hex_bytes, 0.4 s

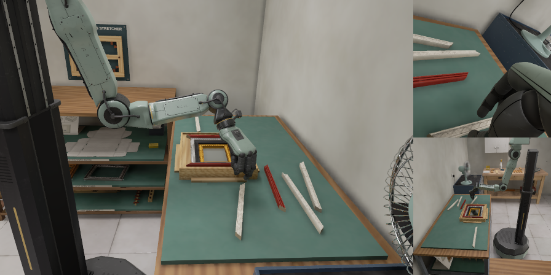R 139 512 875, 1 100 -4, 61 -4 -79, 12, tips 20 34 148, 21 78 150, 8 52 89, -13 48 79. Base. Camera 614, 1 40 92, 100 -4 0

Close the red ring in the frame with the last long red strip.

BB682F8688018391CCE53800800800800800800800800800800800800800800800
